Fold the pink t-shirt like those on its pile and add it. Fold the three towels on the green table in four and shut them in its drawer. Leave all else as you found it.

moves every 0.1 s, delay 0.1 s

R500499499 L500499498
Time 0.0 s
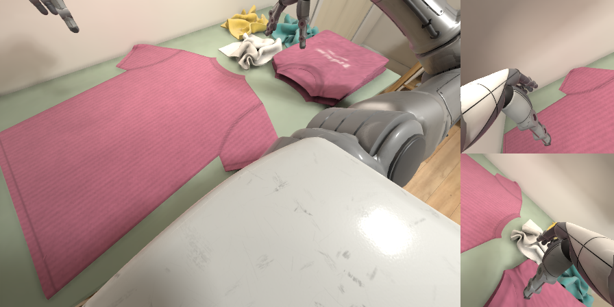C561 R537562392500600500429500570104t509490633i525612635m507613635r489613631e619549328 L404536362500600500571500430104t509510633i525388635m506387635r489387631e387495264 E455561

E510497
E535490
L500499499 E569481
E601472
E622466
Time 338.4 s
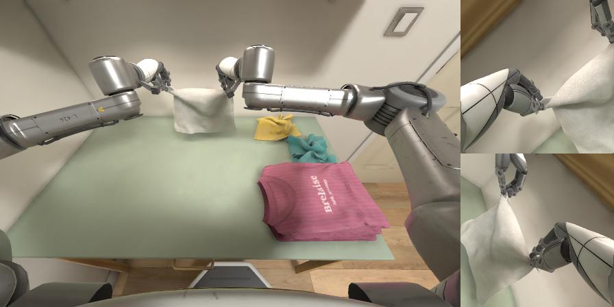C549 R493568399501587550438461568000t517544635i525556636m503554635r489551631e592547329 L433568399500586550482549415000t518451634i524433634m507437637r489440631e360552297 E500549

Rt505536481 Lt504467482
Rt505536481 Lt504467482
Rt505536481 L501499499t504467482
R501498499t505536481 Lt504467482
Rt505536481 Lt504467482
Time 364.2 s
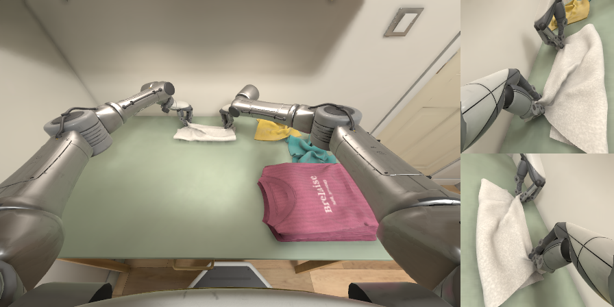C549 R492631419501600500430501571000t519551631i527554636m506547631r489551631e565563334 L438631425500600500421500439000t517459635i525444636m506448636r489449632e401563327 E500549

Rt502524487m500497499 Lt505461480
Rt502524487m500497499 Lt505461481
Rt502524487 Lt505461481i494522490
Rt502524487 Lt505461481
Rt502524487 Lt505461481
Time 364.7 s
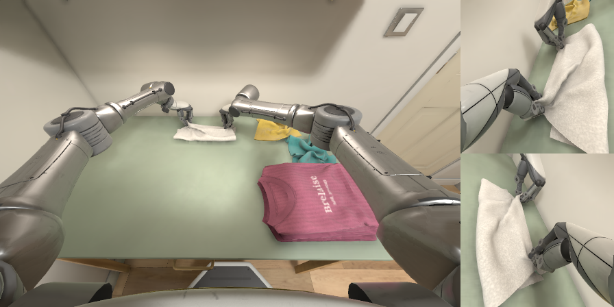C549 R491631419501600500430501571000t519552631i527555636m505545631r489551631e565563334 L438631425500600500421500439000t517458635i526444636m508447636r489449631e400563327 E500549

Rt502524487 Lt505461480
Rt502524487 Lt505461480
Rt502524487 Lt505461480
Rt502524487 Lt505461480
Rt502524487 Lt505461480
Rt502524487 Lt505461480
Rt502524487 Lt505461480
Rt502524487m500498499 Lt505461480
Rt502524487 Lt505461480
Rt502524487 Lt505461480
Rt502524487 Lt505461480
Rt502524487 Lt505461480
Rt502524487 Lt505461480
Rt502524487 Lt505461480
R500497498t502524486 L500498497501499500500t505461480
R501492497501500500500t502524486 L499494495t505461480e494495498
R501487495503500500500t502524487 L498488492502498500500t505461480
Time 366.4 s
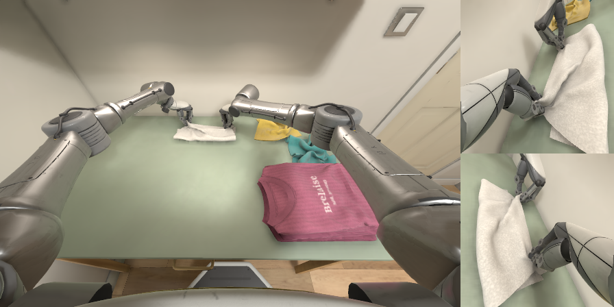C549 R491630418501600500430500571000t519553631i528555636m505544631r489551631e566562334 L438630424500600501422501438000t517458635i525444636m508447636r489449631e398562326 E500549

R502482494503500500500t502524487 L498482490503497500500t505461480
R501479491503500500500t502524487 L498479486503496500500t505461480
R502478489t502524487 L497478483502497500500t505461480
R502480487t502524487 L497478481501497500500t505461481
R502480486501499501500t502524486m500498499e512489500 L497479479501497499500t505461481
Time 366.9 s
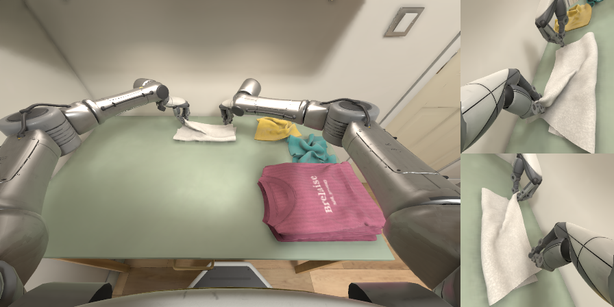C549 R492620414501600505430497571000t519553631i528555636m505544631r489551631e573558334 L436620418499600505425503434000t517458635i525444636m508447636r489449631e384555319 E500549

R502481484t499504498i495492496m501507502r500504500 L498480478501498499500t505461481
R501482481501500500500t499504498 L498482476501498500500t505461481
R501485480t503515492i494485493m501503501 L499485476500497500500t505461480
R501490480t503513493i496485493 L499489475500497499500t505461480i494523489
R501494480500500500500t501504497i498489496m500502502 L499493475t505461480e485492487
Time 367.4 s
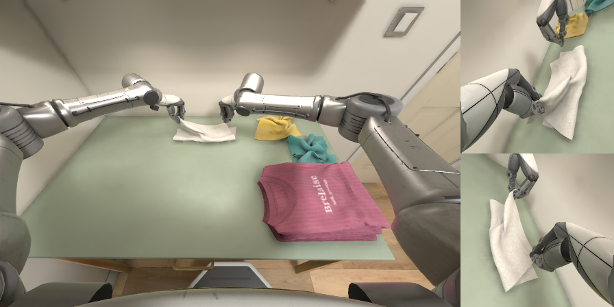C549 R492612405501600507429496571000t519553631i526558636m506548632r489555631e582554332 L435612406500600507429505430000t517458635i526444636m508447636r489449631e372550311 E500549

R501496479t499494501i499495499m500505503 L499496475500499500500t505461481
R501498477t499492502i499497500m500506503 L500497475t505461481
R502499475 L500498474t505461481
R501498474t499494501 L500498473t505461481
R500498473 L500498472t505461481
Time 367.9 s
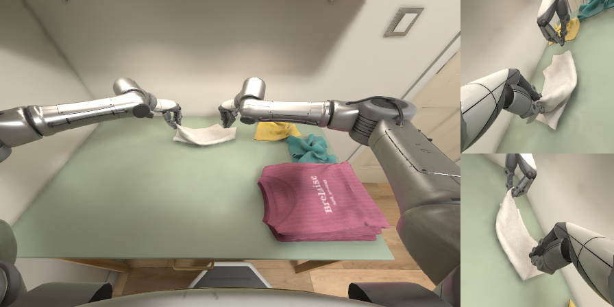C549 R492611394501600507430496571000t518548631i526556636m506549633r489555631e588556330 L434611393500600507430505429000t517457635i526444636m508447636r489449631e364547302 E500549

R500499473 L500499473t505461481
R500499474 L500499476t505461481
R501499479e507500497 L501499480t505461481
R501499484t500499500 L502499485t505461481
R501499489 L501500491t505461480
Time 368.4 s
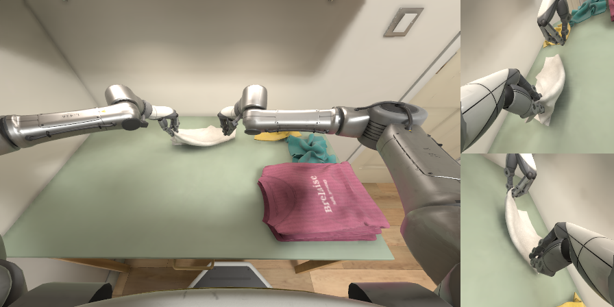C549 R492610382501600507430496571000t518544632i526555636m506553635r489555631e593557328 L434610382500600507429505429000t517457635i526444636m508447637r489449631e358547296 E500549

L501500495t505461480
Lt505461480
Rt500501500 Lt505461481
Lt505461481
Lt505461480
